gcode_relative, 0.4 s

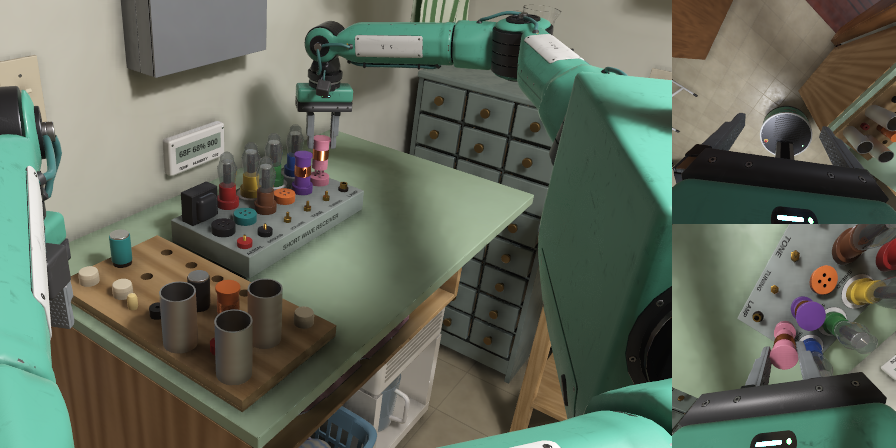R 491 -735 1043, -1 1 -100, 95 30 0, 36. L 622 135 1165, 0 0 -100, 0 -100 0, 110. Base. Camera 310 555 1572, 9 -87 -49, -99 -14 6

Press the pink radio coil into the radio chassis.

T1 G91 G1 X-0.1 Y1.2 Z-5.6 A-0.2 B-0.4 C-0.5 S0.1
